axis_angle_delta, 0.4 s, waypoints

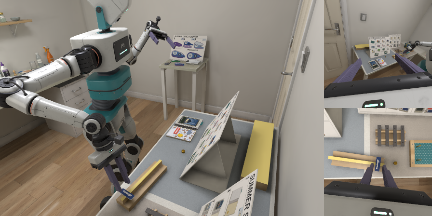R 309 -551 91, 28 -12 -95, -40 -92 0, 33. L 314 314 416, 55 -76 -35, -66 -65 37, 128. Base. Camera 605 -1027 704, -22 85 -49, 97 22 -6

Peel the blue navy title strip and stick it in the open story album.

right position: 0.1 -0.1 -3.5; rotation: -0.84 0.52 -0.14 0.4
left position: 0.0 0.0 0.0
base: 0.0 0.0 0.0
